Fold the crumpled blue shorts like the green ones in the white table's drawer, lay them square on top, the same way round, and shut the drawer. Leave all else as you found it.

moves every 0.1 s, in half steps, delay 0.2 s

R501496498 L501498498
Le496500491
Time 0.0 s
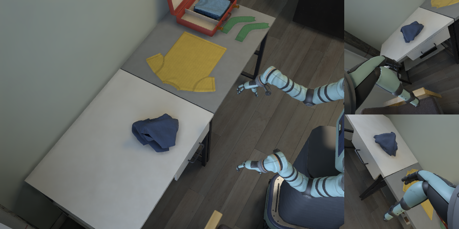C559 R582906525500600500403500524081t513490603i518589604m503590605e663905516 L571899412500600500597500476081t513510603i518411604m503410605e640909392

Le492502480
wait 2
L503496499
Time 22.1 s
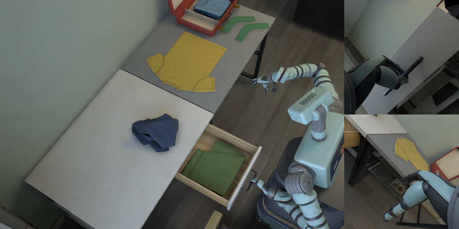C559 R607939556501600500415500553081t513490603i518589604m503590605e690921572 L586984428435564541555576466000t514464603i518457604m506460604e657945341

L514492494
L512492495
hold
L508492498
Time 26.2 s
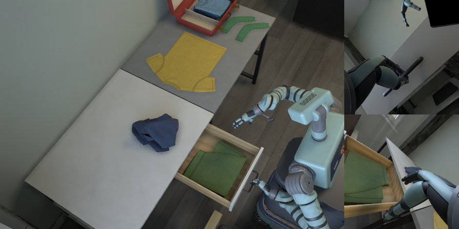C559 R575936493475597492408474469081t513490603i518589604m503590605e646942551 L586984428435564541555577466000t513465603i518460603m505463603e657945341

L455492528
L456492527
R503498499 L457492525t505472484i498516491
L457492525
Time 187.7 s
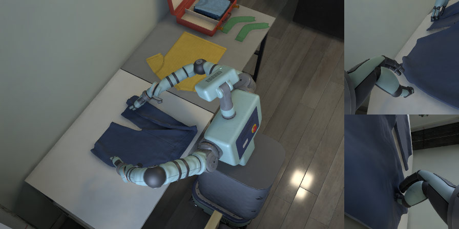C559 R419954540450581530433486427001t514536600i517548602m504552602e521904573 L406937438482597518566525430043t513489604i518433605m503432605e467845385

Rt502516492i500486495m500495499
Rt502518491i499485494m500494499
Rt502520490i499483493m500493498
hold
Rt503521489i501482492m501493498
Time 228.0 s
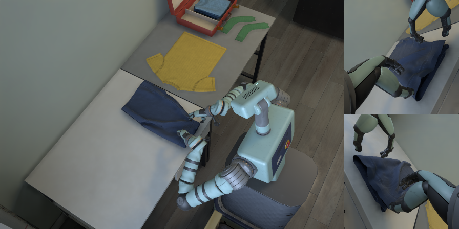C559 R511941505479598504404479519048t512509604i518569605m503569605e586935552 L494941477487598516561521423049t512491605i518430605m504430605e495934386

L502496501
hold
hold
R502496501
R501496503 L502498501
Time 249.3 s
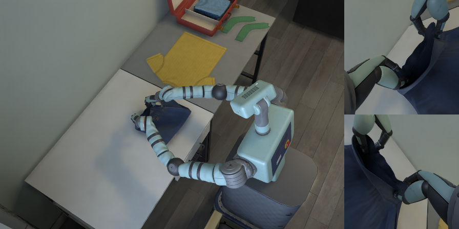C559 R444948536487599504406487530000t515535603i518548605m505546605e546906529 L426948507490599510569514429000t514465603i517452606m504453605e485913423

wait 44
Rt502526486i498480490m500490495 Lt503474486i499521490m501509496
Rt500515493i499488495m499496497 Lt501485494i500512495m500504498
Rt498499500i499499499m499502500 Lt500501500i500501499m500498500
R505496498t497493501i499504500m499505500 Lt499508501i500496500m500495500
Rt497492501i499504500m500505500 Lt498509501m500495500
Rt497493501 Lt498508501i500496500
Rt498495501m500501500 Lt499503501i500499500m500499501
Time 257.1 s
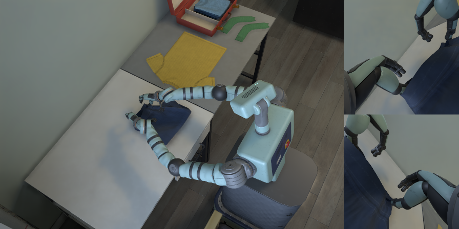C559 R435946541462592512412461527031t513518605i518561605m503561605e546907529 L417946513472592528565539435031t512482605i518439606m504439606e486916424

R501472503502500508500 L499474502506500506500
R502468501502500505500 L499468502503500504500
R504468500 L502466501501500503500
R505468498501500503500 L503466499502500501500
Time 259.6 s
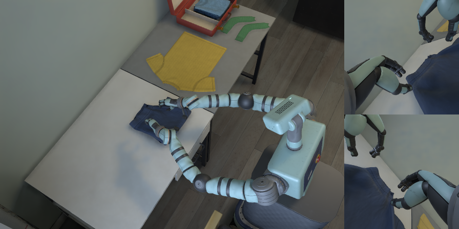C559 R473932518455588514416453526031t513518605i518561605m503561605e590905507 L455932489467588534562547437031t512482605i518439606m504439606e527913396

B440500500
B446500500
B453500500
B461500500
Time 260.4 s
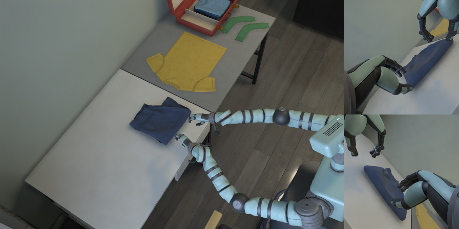C559 R510932495455588514416453526031t513518605i518561605m503561605e624905485 L492932467467588534562547437031t512482605i518439606m504439606e562912376

hold
hold
hold
hold
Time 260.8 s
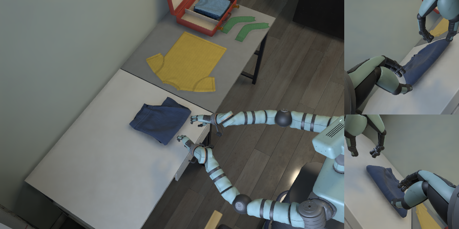C559 R510933495455588514416453526031t513518605i518561605m503561605e625905485 L492933467467588534562547437031t512482605i518439606m504439606e562913375

hold
hold
hold
hold
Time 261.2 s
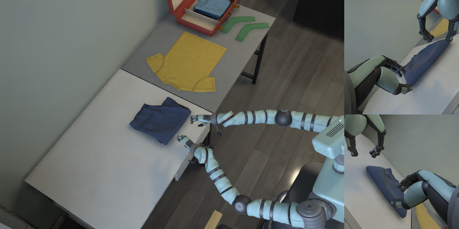C559 R511932495455588514416453526031t513518605i518561605m503561605e625905485 L493932466467588534562547437031t512482605i518439606m504439606e562913375

R512494502i500499500 L522496493501498503500t501499500i500501500m500501500
R520494506499500497500t500494500i500505500m500505500 L542500486504496505500
R527492510497500494500t500489500i500511500m500511500 L560506480506494506500
R530492512498500492500t500486500i500514500m500514500 L574510476507492508500
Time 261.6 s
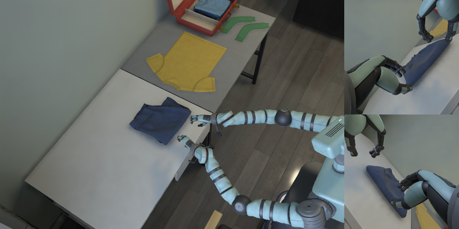C559 R512932495455588514416453526031t513518605i518561605m503561605e626906487 L495932465466588534562548438030t513482605i518439606m504439605e563917372

R533492515498500492500 L579518474508490511500
R535492514496500491500 L578526476510488512500
R539494516495500488500 L571536486513486514500
R542496515496502486500i500501500 L560548498512486516500
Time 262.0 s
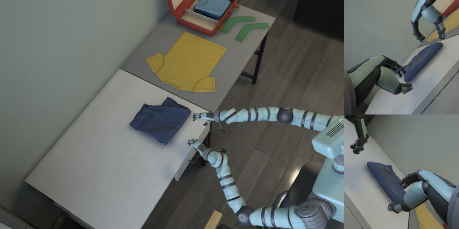C559 R518931498461591512413459527058t513504605i518575606m503575605e630908493 L511936460457583536562556446029t513481605i518440606m504440605e572933363

R541494513496502486500 L543562509512488516500e560554511
R539496512496502486500 L525574518510490515500e553540519
R534496509496502486500 L515580519509492514500e549530526
R528496506497502489500 L514578516508494511500e544522528
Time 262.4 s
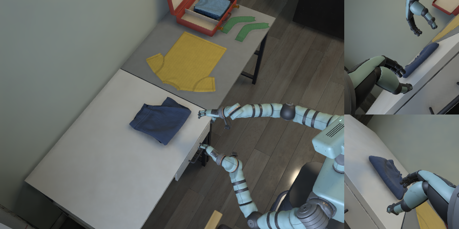C559 R527931502470595510410468529061t513503605i518576606m503576605e634909499 L521948460445574539560568458029t513481605i518440606m504440605e585946365

R525496504498504492500 L511578513506494510500e539516530
R521496502498502492500 L510576512504496509500
R515498501497502494500 L508562511503498506500
R509496500498502495500 L505542507503498506500
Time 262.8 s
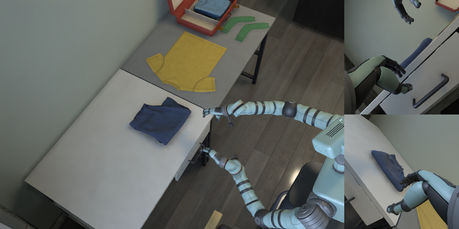C559 R533931503477597508408476532061t513503605i518576606m503576605e636909501 L523966464437567540557574464029t513481605i518440606m504440605e594950370

R505496498 L505520503
hold
hold
hold
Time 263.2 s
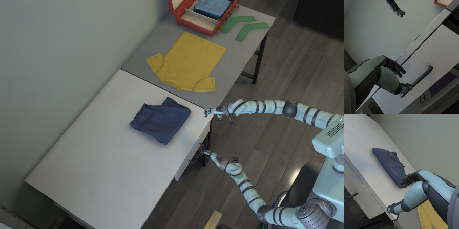C559 R534931503480598507408479533061t513503605i518576606m503576605e636909501 L524974466435564541554577466029t513481605i518440606m504440605e596950373

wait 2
R499498497 L496496498
hold
R501496498
L501494498
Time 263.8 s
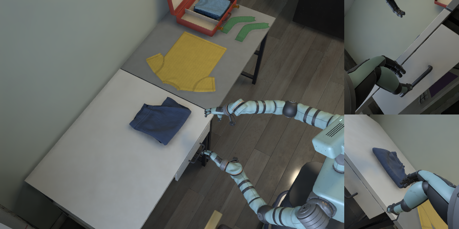C559 R534931503481598507408479533061t513503605i518576606m503576605e636909501 L523974466435564540554577466029t513481605i518440606m504440605e595950373

hold
L501496498
L496502503
L490508506500498500500
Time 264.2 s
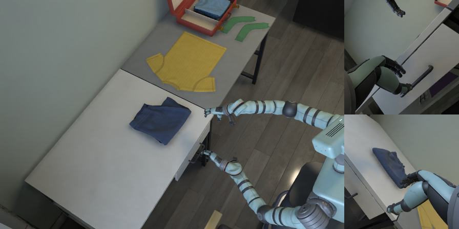C559 R534931503481598507408479533061t513503605i518576606m503576605e636909501 L523974466435564540554577466029t513481605i518440606m504440605e595950373

L481514510
L476520515
L475522516
L476520515
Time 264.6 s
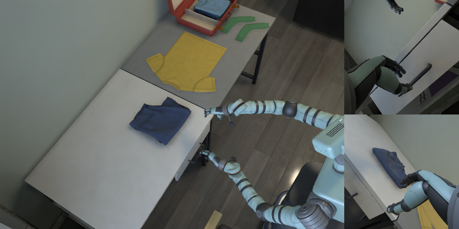C559 R534931503481598507408479533061t513503605i518576606m503576605e636909501 L520977467434564540555577467029t513481605i518440606m504440605e594948377

L480514512
L487508507
L493502501
L499496497
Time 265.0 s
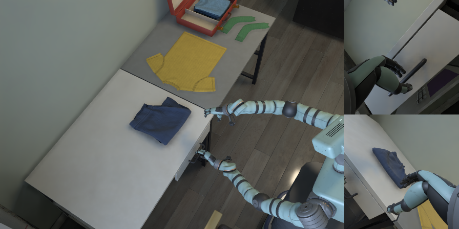C559 R534931503481598507408479533061t513503605i518576606m503576605e636909501 L514982471434564540555577467029t513481605i518440606m504440605e589939389

hold
Lt500496500i500504500m500503500
Lt500494500i500506500m500505500
Lt500494500i500506500m500506500
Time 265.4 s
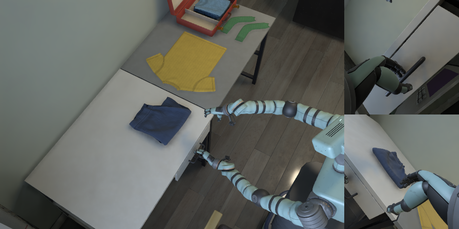C559 R534931503480598507408479533061t513503605i518576606m503576605e636909501 L514983472434564540555577467029t513481605i518440606m504440605e589938390

Lt500495500i500506500m500506500
Lt500495500i500506500m500506500
Lt500494500i500506500m500506500
Lt499494500i500506500m500506500
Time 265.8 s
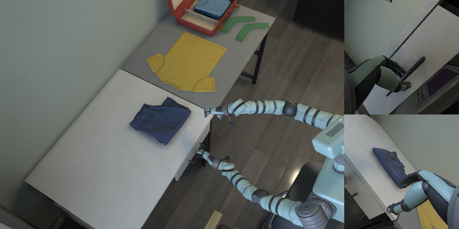C559 R534931503481598507408479533061t513503605i518576606m503576605e636909501 L514983472434564540555577467015t513474605i518447606m504447606e589938390

Lt499494500i500506500m500506500
Lt500494499i500507499m500506499
Li500503499m500501499
Lt501486494i499508496m500503498
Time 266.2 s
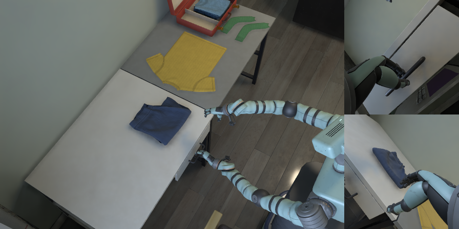C559 R534931503481598507408479533061t513503605i518576606m503576605e636909501 L514983472434564540555577467002t512469605i518454606m504454606e589938390

Lt503475487i498514492m500506496
Lt504469482i498519489m500509495
hold
Lt504472484m501505497
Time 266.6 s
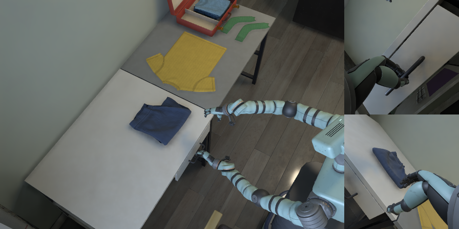C559 R534931503481598507408479533061t513503605i518576606m503576605e636909501 L513983472435564540555577467000t513465604i519458604m503459603e589938390

L507488495
L515488490
L525488484t505471483
L540488476
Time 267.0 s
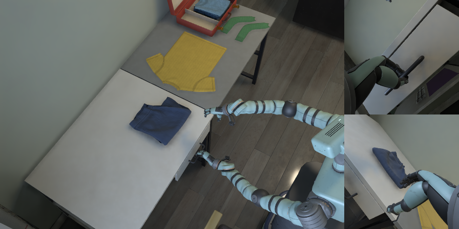C559 R533931504481598507408479533061t513503605i518576606m503576605e636909501 L514984472434564540555577467000t512464603i518458604m503460602e589938390

L550488470
L554488467
L554488467
L554488467
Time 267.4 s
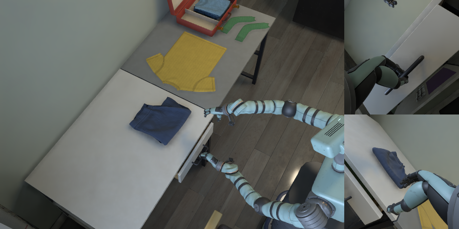C559 R533931503481598507408479533061t513503605i518576606m503576605e636909501 L521984467435565540555576467000t512464603i518458604m504460603e595949377

L554488467
L554488467
L554488467
L554488467
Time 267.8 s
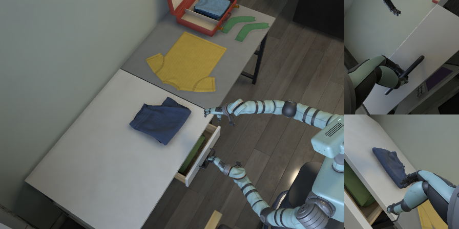C559 R533931504481598507408479533061t513503605i518576606m503576605e636909501 L531984461435564540555576467000t513464603i518458604m504460603e603955368

L553488469
L553488469
L554488467
L554488467
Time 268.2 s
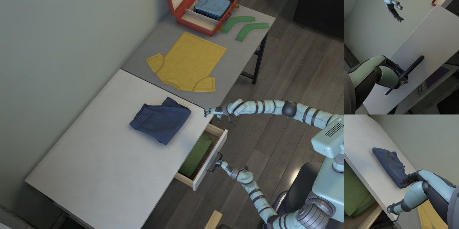C559 R533931503481598507408479533061t513503605i518576606m503576605e636909501 L541984455435564540555576467000t513464603i518458604m504460603e611959360

L553488469
L553488469
L554488467
L554488467
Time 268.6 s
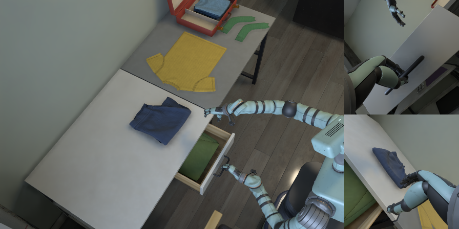C559 R533931503481598507408479533061t513503605i518576606m503576605e636909501 L551984448435564540555576467000t513464603i518458604m504460603e619961353

L554488467
L554488467
L554488467
L553488469
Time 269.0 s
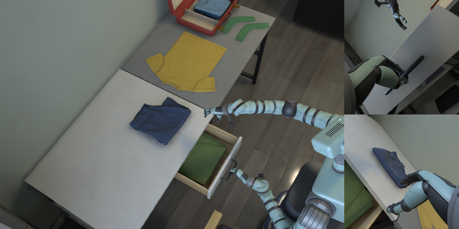C559 R533931503481598507408479533061t513503605i518576606m503576605e636909501 L561984442435564540555577467000t513464603i518458604m504460603e627962345

L553488469
L554488467
L554488467
L555488468
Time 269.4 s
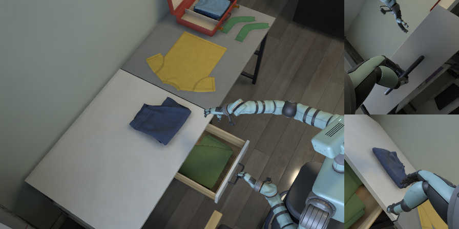C559 R533931503481598507408479533061t513503605i518576606m503576605e636909501 L571984436435564540555577467000t513464603i518458604m504460603e634962339

L555488468
L549488472
L533488481e498496478
L522488489e477498483
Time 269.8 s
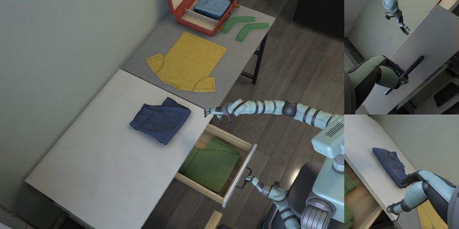C559 R533931503481598507408479533061t513503605i518576606m503576605e636909501 L581984430434564540555577467000t513464603i518458604m504460603e641960332

L518488492e475498487
L518488492e466498487
L519488490e459498487
L520488488e473496488
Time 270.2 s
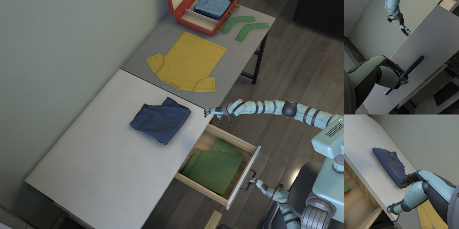C559 R533931503481598507408479533061t513503605i518576606m503576605e636909501 L584984428434564540555577467000t512464603i518458604m504460603e635960329

L516488491
hold
L509488496
hold
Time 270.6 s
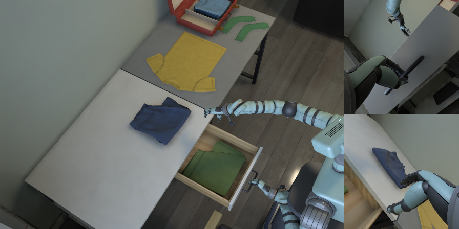C559 R533931503481598507408479533061t513503605i518576606m503576605e636909501 L586984427434564540555577467000t513464603i518458604m504460603e631959328

hold
L503496499
hold
Lt505472484
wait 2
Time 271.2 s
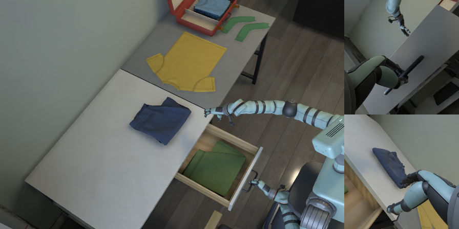C559 R534931503480598507408479533061t513503605i518576606m503576605e636909501 L586984427434564540555577467000t512463603i518458604m504460602e631959328

Lt502485494i499509496m500502499
Lt500501500i500501500m500501500
Lt500502500i500498500m500499500
Lt500502499i501498500m500498500
Li500498499m500497499
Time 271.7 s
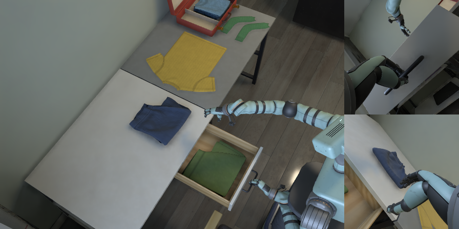C559 R534931503481598507408479533061t513503605i518576606m503576605e636909501 L586984427434564540555577467000t512465604i518457605m504460603e631959328

Lt499502500i500498500m500497500
Lt500509501i500492501m500489501
Lt500514501i500487501m500482502
Lt501512501i500488501m500485502
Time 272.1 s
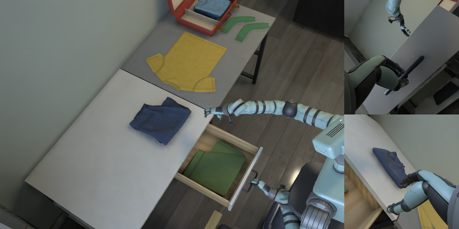C559 R534931503481598507408479533061t513503605i518576606m503576605e636909501 L586984427434564540555577467000t512468603i518454604m504456603e631959328

Lm500492501
hold
Li500498500
Lt500501500
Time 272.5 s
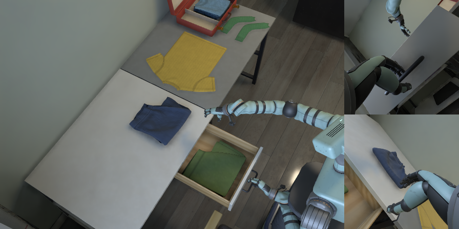C559 R534931503481598507408479533061t513503605i518576606m503576605e636909501 L586984427434564540555577467028t513481604i518441605m504440605e631959328

hold
Rt500503500i500497500m500497500 L507488495497500496500
Rt500507500i500496500 L517474489496500491500
Rt500500499i500499500m500498500 L521464486490502485500
Rt500504500i500497500m500498500 L517456489485506481500
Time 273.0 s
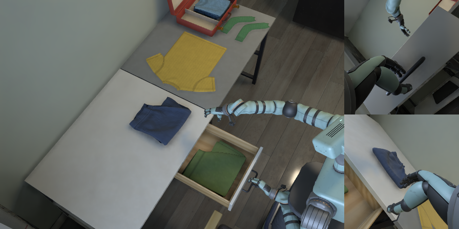C559 R534931503481598507408479533056t513505605i518574606m503574605e636909501 L588981426437567539557574465029t513481604i518440605m504439605e633959326

Rt500499500i500499500m500499500 L508452493483510477500
L498452495482516479500e477498492
L494454494483520482500e458498494
L492456494483520482500e454498498
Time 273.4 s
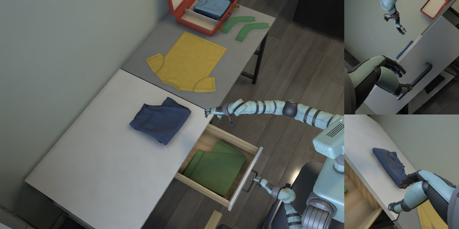C559 R534931503480598507408479533053t513506605i518572606m503573605e636909501 L590972424451581534565559452029t513481604i518440605m504439605e633958323

L492456494484522480500
L490456493484522480500
L491458491483520482500
L495460497484518483500e495514543
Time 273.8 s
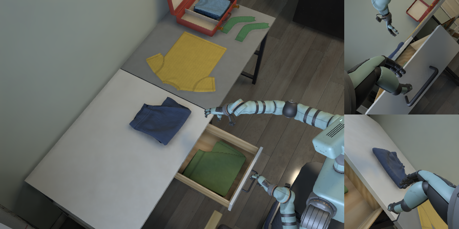C559 R534931503481598507408479533054t513506605i518572606m503573605e636909501 L588963422469591529563542435029t513481604i518440605m504439605e623957324

L493462501485516485500t500503500i500498500m500498500e605534601
L477458501489508487500t500508500i500492500m500492500e643530653
L463452505491500491500t500512500i500488500m500488500e554512642
L448452517494496494500t500510500e441504593
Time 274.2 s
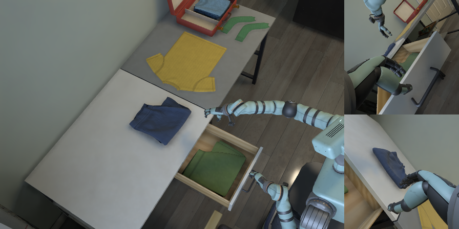C559 R534931503481598507408479533054t513506605i518572606m503573605e636908501 L585955421483596522559528424035t513484604i518437606m503437605e638962344

L431458527496492495500e386498557
L424462532496490498500e370486535
L426464533498492499500e372474520
L427468536498492499500e374464507
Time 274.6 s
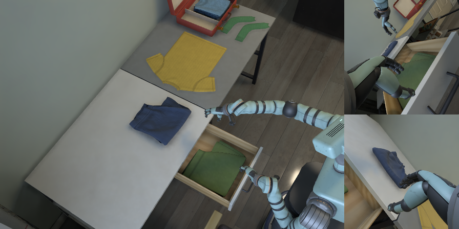C559 R533931503481598507408479533054t513506605i518572606m503573605e636909501 L571946427486598517563522426054t512494604i518428605m503427605e618961359

L424472537498492499500e387458508
L422476536500492500500e418460518
R504500497 L422480536502494501500
R505500496500502500500 L423484538502496501500
